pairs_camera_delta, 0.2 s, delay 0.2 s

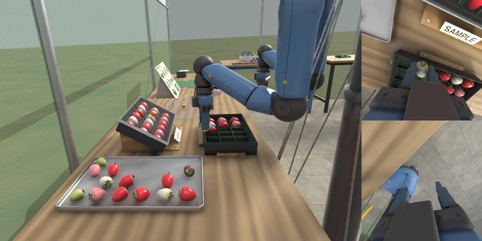R 448 -145 1325, 6 94 33, 55 -31 78, 71. L 92 17 932, 5 94 33, -10 -32 94, 32. Base. Camera 421, -5 -94 -34

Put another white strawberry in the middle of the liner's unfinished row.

R: position x=+0 y=+0 z=+0 | L: position x=+78 y=-29 z=+77 rotation rx=+0.9 ry=+7.9 rz=+2.5 grip=-2 | base forward=+0 left=+0 turn_left=+0.0
